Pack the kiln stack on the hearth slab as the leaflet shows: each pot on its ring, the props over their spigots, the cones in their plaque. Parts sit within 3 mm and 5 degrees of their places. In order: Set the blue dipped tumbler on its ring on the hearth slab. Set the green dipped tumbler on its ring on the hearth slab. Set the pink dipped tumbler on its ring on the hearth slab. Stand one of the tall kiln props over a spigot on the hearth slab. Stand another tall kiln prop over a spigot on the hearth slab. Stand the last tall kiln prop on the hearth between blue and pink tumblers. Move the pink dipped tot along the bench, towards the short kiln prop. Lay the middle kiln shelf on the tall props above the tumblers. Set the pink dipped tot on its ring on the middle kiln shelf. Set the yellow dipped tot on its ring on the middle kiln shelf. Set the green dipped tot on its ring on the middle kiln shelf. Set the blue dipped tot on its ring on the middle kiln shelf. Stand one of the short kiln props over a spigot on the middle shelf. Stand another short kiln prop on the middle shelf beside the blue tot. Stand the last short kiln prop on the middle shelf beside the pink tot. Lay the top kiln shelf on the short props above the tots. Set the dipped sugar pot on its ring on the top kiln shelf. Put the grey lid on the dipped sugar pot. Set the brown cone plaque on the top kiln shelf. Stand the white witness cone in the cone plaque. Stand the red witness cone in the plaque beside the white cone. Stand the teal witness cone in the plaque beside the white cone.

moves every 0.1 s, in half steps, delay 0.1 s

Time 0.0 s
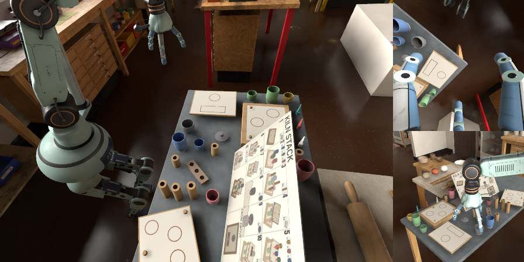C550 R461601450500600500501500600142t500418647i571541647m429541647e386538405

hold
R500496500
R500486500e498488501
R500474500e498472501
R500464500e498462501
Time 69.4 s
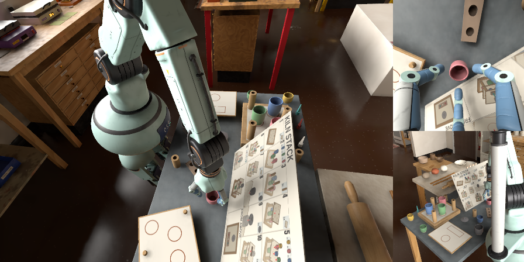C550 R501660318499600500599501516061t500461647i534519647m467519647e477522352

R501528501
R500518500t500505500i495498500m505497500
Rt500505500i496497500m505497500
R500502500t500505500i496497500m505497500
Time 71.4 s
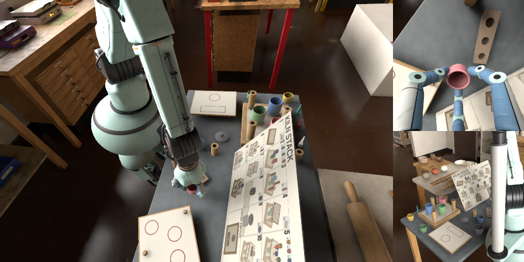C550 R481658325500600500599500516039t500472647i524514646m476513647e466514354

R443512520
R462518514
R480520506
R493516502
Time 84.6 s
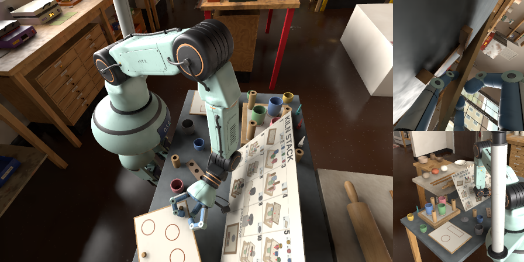C550 R477659292441534426479406474014t500494649i517510608m483511608e500553351

Rt500521487
Rt500522486m500497500
Rt500522486i500497499
Rt500522485
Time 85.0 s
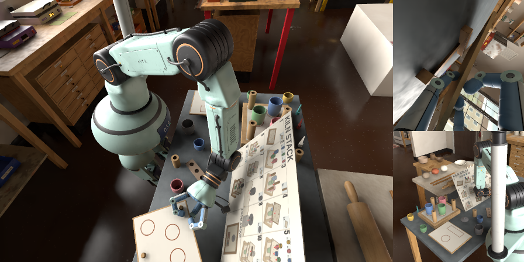C550 R477659292441534426479406474013t500495649i516509607m483510608e500553351

Rt500523485
Rt500523485i500498500m501498501
Rt500523484
Rt500523484i500498501
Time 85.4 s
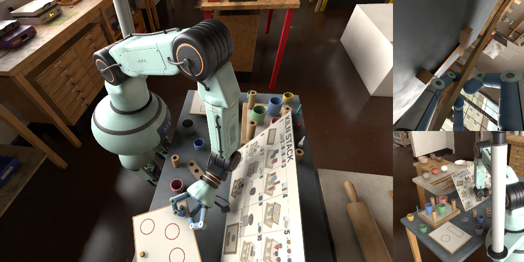C550 R477659292441534426479406474010t500498647i516509607m483510607e500553351

hold
Ri501499502m500498502
hold
Ri501499503
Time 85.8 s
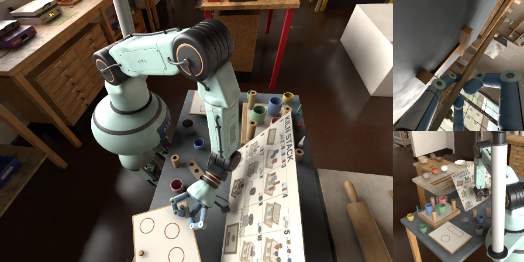C550 R477659292441534426479406474009t500500647i516509606m484509607e500553351

Rt500522484
hold
R500494503i501499503m499498502
R500482503
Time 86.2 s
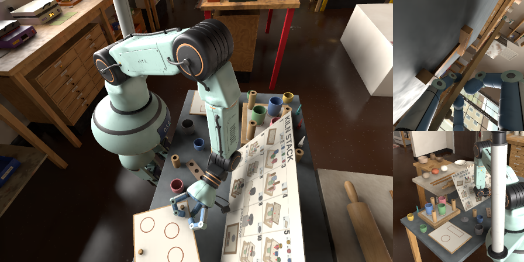C550 R477659292441534426479406474009t500500647i517509607m484509608e500553351

R501468501
R506454503499496501500
R513444510497492503500i501498503m499499503
R525438518497486503500m498499503
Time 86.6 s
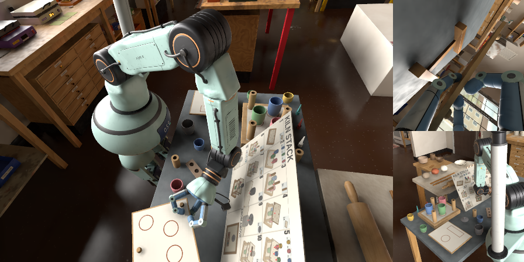C550 R478651292443534425479406473009t500500647i517510608m484509608e498544355

R535436525497480503500i501498503
R542432531499474501500
R546430536499470501500i501498503
R546432536496468502500
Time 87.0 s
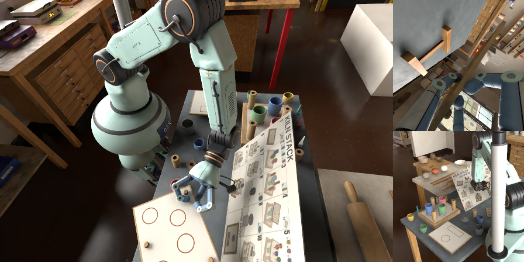C550 R487637298457534417484406470010t500500647i517510608m483510609e495530365

R546430536496468502500m499498501
R543432536497470503500
R541432536497470503500
R539432537497468500500t500521484
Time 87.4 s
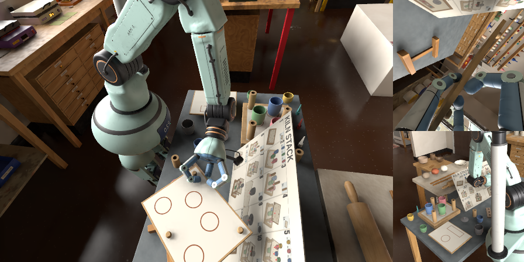C550 R497622306478534408492406467010t500500647i517510609m483510609e488516377

R538432536497468500500
R535432536499468501500
R533436534497470500500
R533436534497470500500
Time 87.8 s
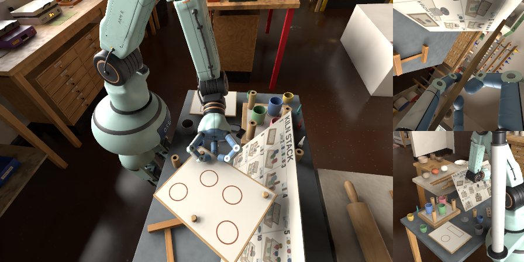C550 R506608314501534406500406466010t500500647i516510609m483510609e475505386

R533436534496468502500i501497502m499498500
R531436535497468500500t500520485
R529436536497468500500
R529436536497468500500
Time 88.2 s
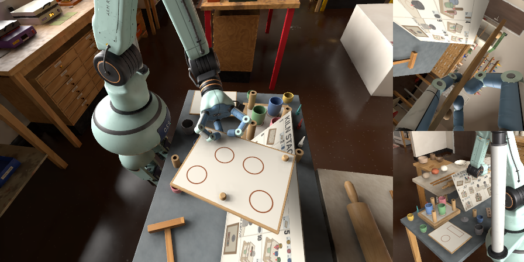C550 R514594321523534409509406467010t500501646i516510609m483510608e458496394

R528436535497468500500i502498502
R526436533499468499500
R525438535499468499500t500520486m500498500
R525438535499468499500
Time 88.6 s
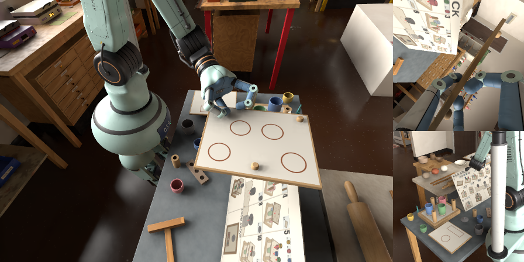C550 R520581329544534417517406470010t500501646i517510609m483510608e440491400

R525438535499468499500t500519486
R524446533499468499500i501497501
R524456533499468499500
R524466533497468497500
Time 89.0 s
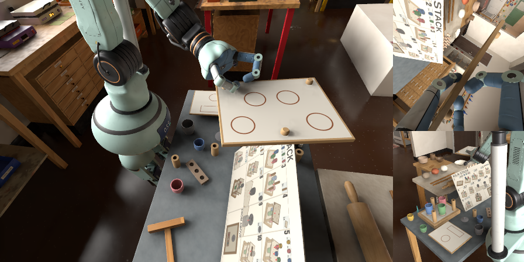C550 R526569338563534430524406475010t500500647i517510609m483510608e425491406

R521476531497472497500
R512488517499484499500t500519487
Rm500497501
R501498501
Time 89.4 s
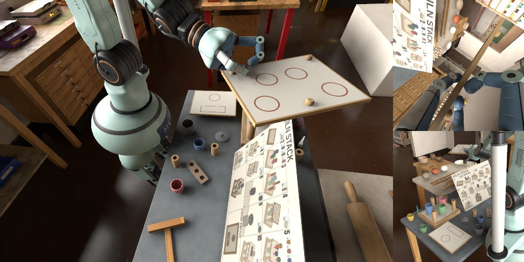C550 R530565343573534441527406480010t500500647i517509609m483510608e421491408

Rt500519487
Ri500498500
Rm499498500
R500494503500496497500
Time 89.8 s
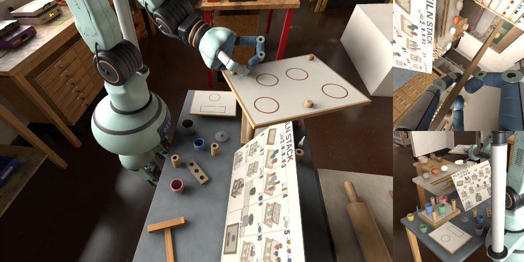C550 R530566343573534441527406480010t500500647i517510609m484509609e421491408

R505488510498488496500
R509484517500480494500
R510488521498476496500
R512494522497478497500i500497500
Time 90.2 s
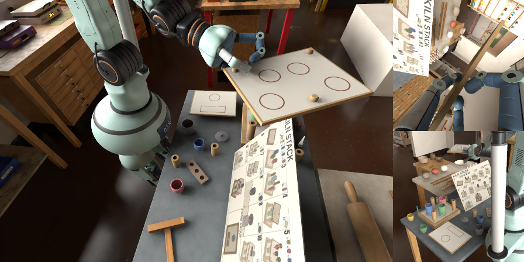C550 R532564346579533449528406482010t500500647i517510609m483510608e420491410

R513498527499478499500
R513500527500478497500t500519487i500497499
R515502528500476497500
R515508531499474499500
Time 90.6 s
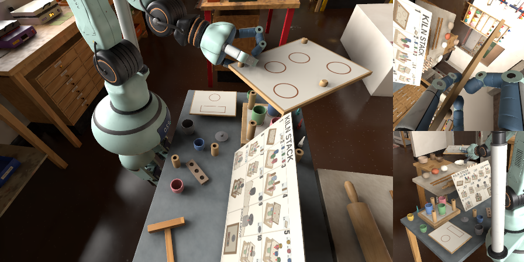C550 R535564351587533463530406487010t500500647i517510609m483510608e421491411

R518514533497472497500
R518520536500470497500
R518532539500466497500m500498500
R518542542500466497500t500518487
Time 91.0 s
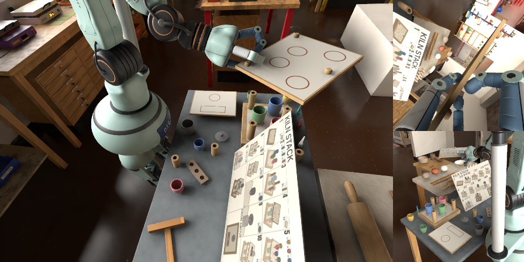C550 R539568360593533482533406494010t500500647i517510608m483510608e428491407

R518552542500468497500
R520558543500468497500
R518562542500468497500
R518568545498466496500
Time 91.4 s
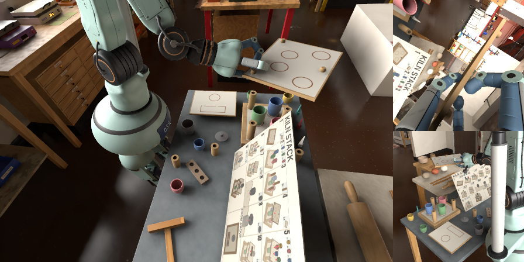C550 R543580370594534505534406502010t500500647i517510608m483510608e443492397

R518570545498466496500
R518574545500468497500t500518488
R517576543500470497500m501498500
R515578539500474497500
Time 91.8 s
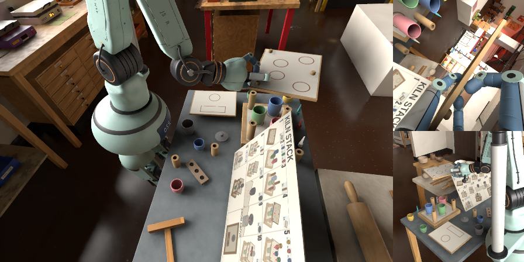C550 R547596380590534527532406510010t500500647i517510608m483510608e462499385

R511582532500478497500
R508584527500482497500t500517488
R508584521501486496500
R505588518501490496500
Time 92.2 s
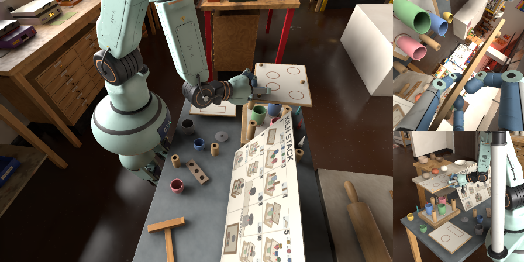C550 R550615387585533541530406515010t500500647i517510608m483510608e481512374

R503588514500492497500
R502584510501494499500
R500568506501496499500i499497499
R499556504
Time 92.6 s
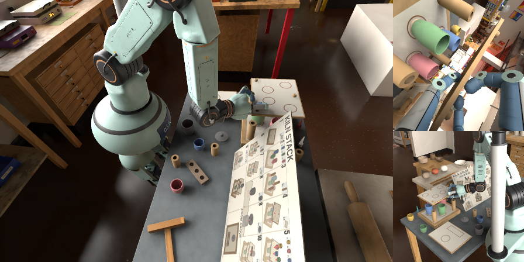C550 R551634390583533546529406516010t500499647i517510608m483510608e495528367

R499538501
R499522499t500519487
R499512499
R499506499
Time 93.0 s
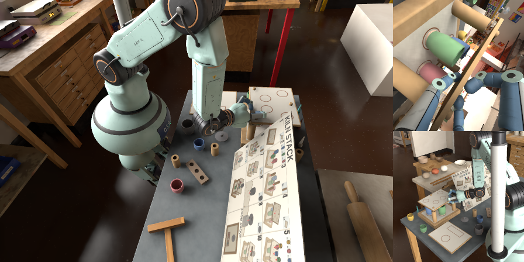C550 R551642391582533546529406517010t500499647i517510608m483510608e498535365

hold
hold
R499498501
R494500506501504499500
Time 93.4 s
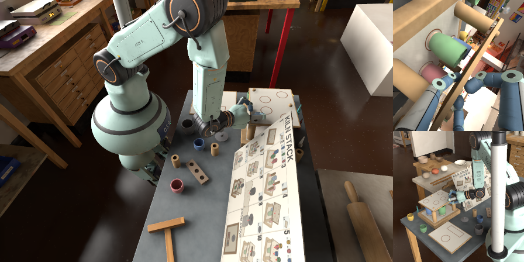C550 R551643391582533546529406517010t500499647i517510608m483510608e499535365

R492504509503506497500m500497499
R493506507503506497500
R497506503501502499500t500520487
R500504500499500501500
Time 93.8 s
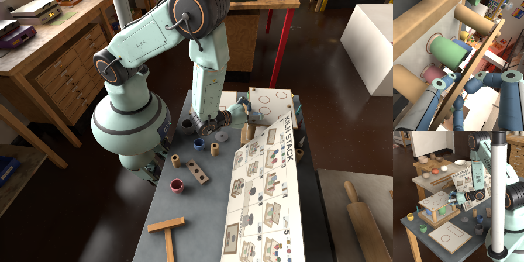C550 R550644392584533543530406515010t500499647i517509608m483509608e500537365

R500504500497500506500
R500504500495500509500t500519487
R500502500495500511500m500498500
R497502500493500513500
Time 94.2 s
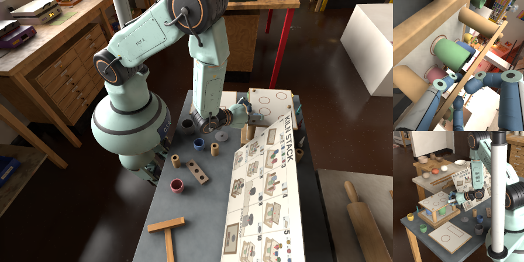C550 R550646392581541542537409519010t500502646i517509608m483509608e499533368

R497500500492500514500t500516488i499498500
R500500500492500517500t500515489i499499500
R500500500491500519500m501499500
R500500500492500517500t500512491
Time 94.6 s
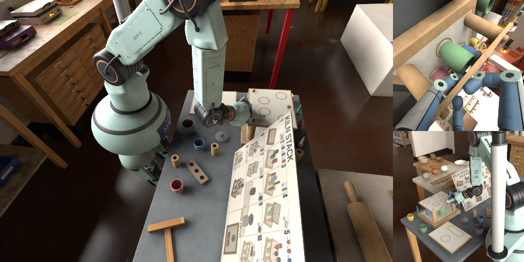C550 R550647392575554538548416525012t500506644i516508607m483508607e496526373

R500500500493500513500i500500501m500500501
R500500500495500509500i501500501m500500502
R500498500t500509493m500501502
Rt500508494i501501502
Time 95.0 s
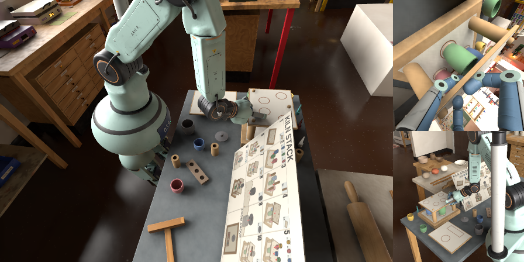C550 R550647392571561536554421528013t500507642i516508607m484509608e494523375

R500498500500500500500t500507495i501501502m499501502
Rt500506495
Rt500505496
Rt500504497
Rt500503498i501500501
Rt500502498
Rt500501499
Rt500501500m500500499
Rt500499500i500500499
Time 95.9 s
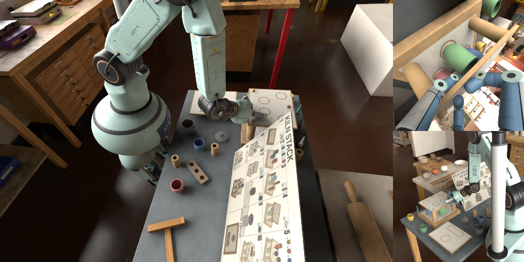C550 R550647392571561536554421528013t500505643i517509609m483510609e494523376

Rt500499501
Rt500498501
Rt500498501
Rt500497502
Rt500497502
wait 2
R496500502500500503500
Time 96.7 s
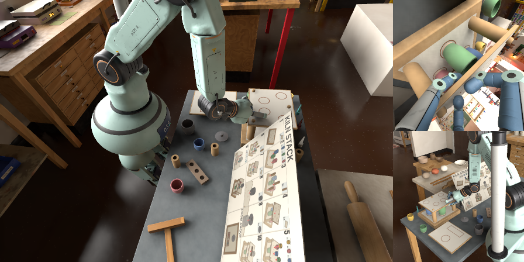C550 R550647392571561536554421528010t500500647i517509608m483510608e494523375

R490500502
R482500502500500503500
R476498502499500504500
R473498502495500509500
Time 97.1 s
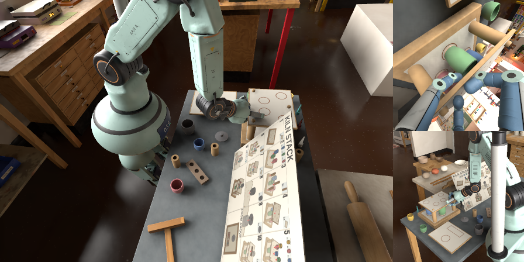C550 R546647392569563536556422528010t500500647i517509608m483510608e492521376

R469498504493500513500
R465496505492500514500
R462492505492500517500
R460484504493500516500
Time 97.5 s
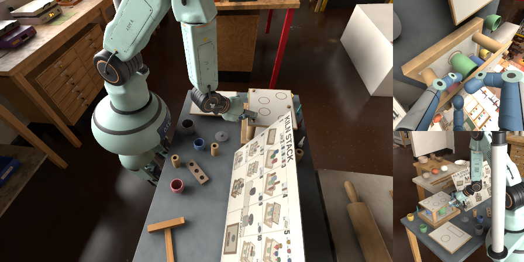C550 R538646393562572532564430532010t500500647i517509608m483510608e487515379

R459474505495500511500
R466466504496500507500
R479464502497498506500
R489474500
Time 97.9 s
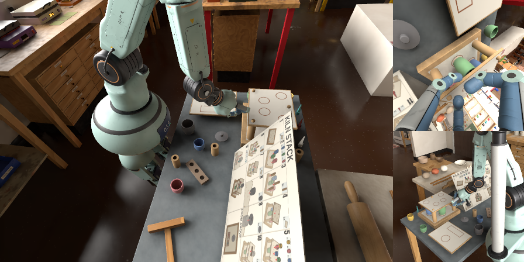C550 R531639393557577529568436535010t500500647i517509608m483510608e478507384

R496486502
R499496501
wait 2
Rt500496502i500501504m499500504
Rt500476507i508505521m492505521
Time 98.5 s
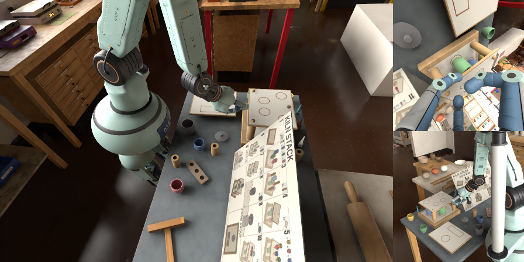C550 R530638394557577530568436535010t500500647i517509608m483510608e475505384

Rt500453508i529517537m471517537
Rt500436501i543525533m457525533
Rt500445494i544526516m455526516
Rt500464491i528516502m472516502
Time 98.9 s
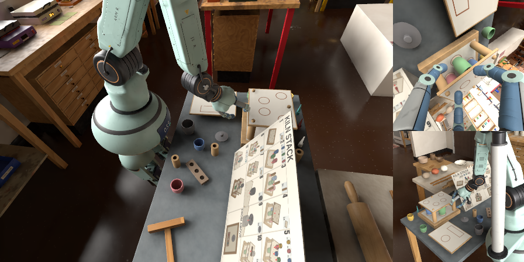C550 R530638394557577530568436535100t500443654i551529648m449529648e475505384

Rm487508498
Rm496502499
hold
R500494497t500501500i500500499m501499500
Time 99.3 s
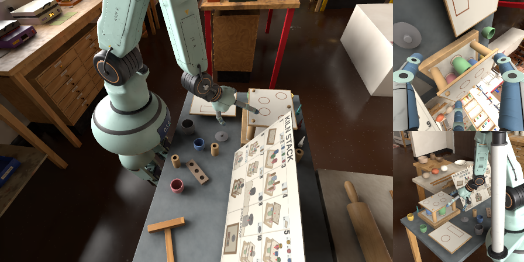C550 R530638394557577530568436535142t500419646i570540647m429541647e475505384

R501482490497502500500
R501480473492504500500t500514501i490494500m510494500
R499488455486506500500t500513500i489494500
R498496435479508502500t500510500i489494500m509495499
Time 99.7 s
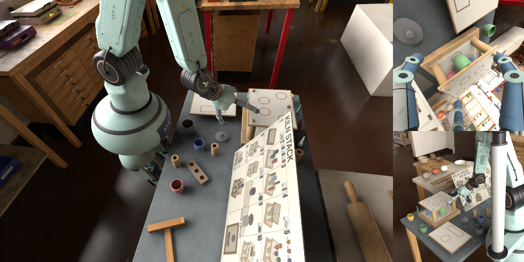C550 R530635389557578525569438536131t500427647i564537647m436537647e471503385

R495500424476510502500t500505499i490494499m509495499
R491502422476512505500t500504500i490494500m510495500
R485504420476512508500t500505500i489494500m510494500
R478508421476510511500t500506500i489494500m511494500
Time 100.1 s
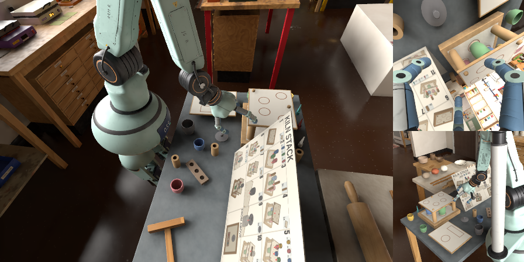C550 R529635372556582507574446541107t500436647i551530646m447531647e468502383

R473512424478510512500t500508500i489494500m510494500
R468516426479510513500t500509500i489494500m510494500
R463518429482510516500t500509500i491495500m510494500
R457520432483510517500t500509500i496497500m504497500
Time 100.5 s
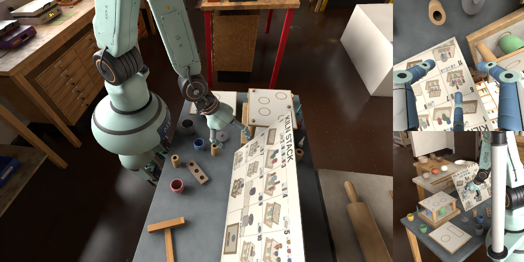C550 R522638356549587491581459543081t500445647i538522646m460523647e467502380

R454520438485508519500t500508500i497498500m504498500
R448518442489508520500t500511500m503498500
R443518444491508521500t500507499i489494498m511494498
R439518448492508523500t500504500i499499500m502499500
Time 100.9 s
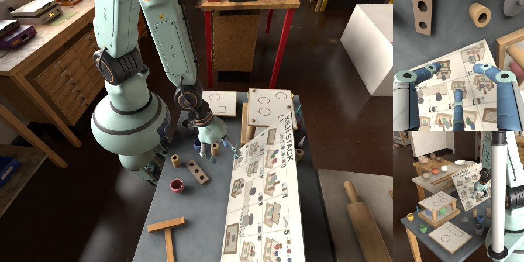C550 R511642342536591480588474541066t500457647i534520646m465520647e467504375

R434518451496508524500t500509499i491495498m510494498
R431518457499508524500t500502500i504502501m497502501
R428518462502506524500
R427516469506506522500
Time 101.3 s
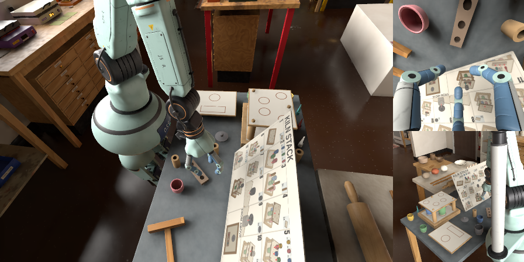C550 R496647332519596477593490536054t500463646i529517646m470517646e466506369

R420514471511508524500
R422512475513508521500
R425512484517506517500
R438512496520504511500
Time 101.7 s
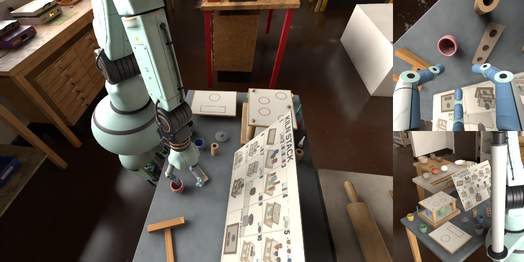C550 R479651327503599485595502532061t500461646i533519647m467519647e463507362

R455512504520504505500
R475514509516502501500
R487518507510502498500
R496518502
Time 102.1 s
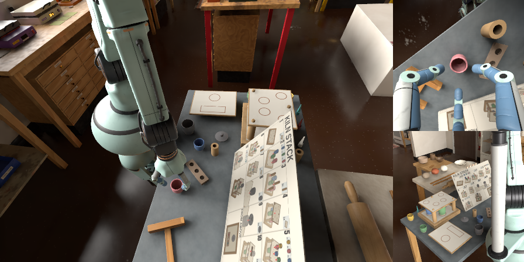C550 R470654328500600499595501530061t500461646i533519647m467519647e461510356

R499512499501500501500
R500506500
hold
hold
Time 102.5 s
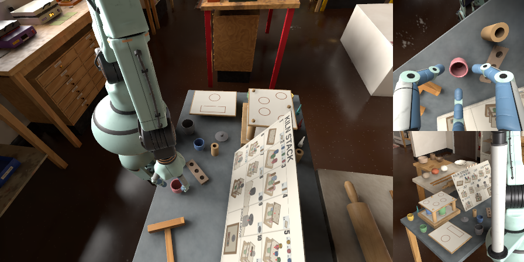C550 R470656328500600500596500529061t500461646i533519647m467519647e461511355

hold
R499516501
R497532503
R499538501
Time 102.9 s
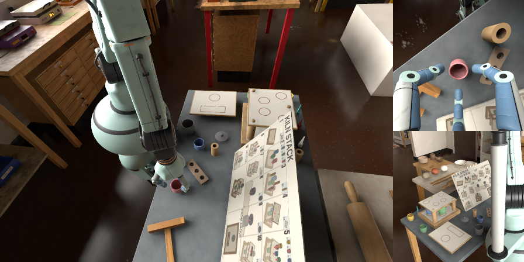C550 R470660329500600500596500529061t500461646i533519647m467519647e463514352

R499534501t500504500i496498500m505497500
R499526501
R500516500t500504500i496498500
R500508500t500504500i496498500m505497500
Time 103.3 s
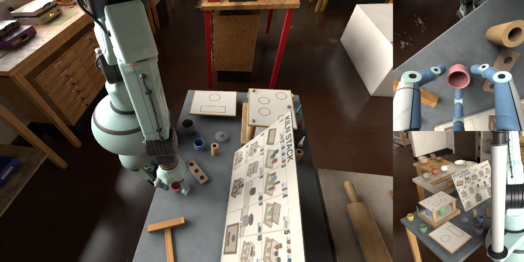C550 R470666329500600500596500529052t500465646i530517646m471517647e465518348

Rt500504500i496498500m505497500
R500500500t500504500i496498500m505497500
Rt500504500i496498500m505497500
Rt500504501i496497500m505497500
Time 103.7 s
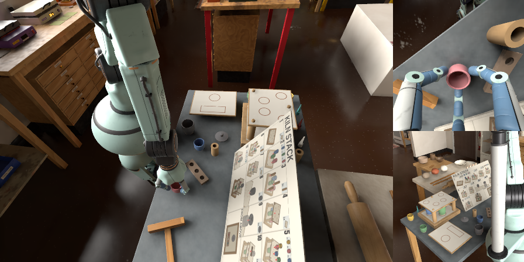C550 R470666329500600500596500529042t500470646i526515647m476514647e465518347

Rt500500501i499499499m502499499
R500502500t500503499i495497498m506497497
R500502500t500507497i490495496m510494495
Rt500509496i488494496m512493495
R500498500t500508497
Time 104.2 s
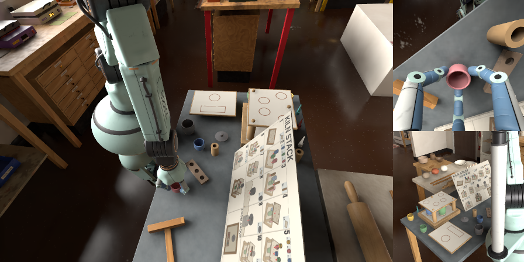C550 R470666329500600500596500529040t500471646i525514646m477513646e465519347

R501488501i489494496
R506474506
R520462519m511494496
R538454533
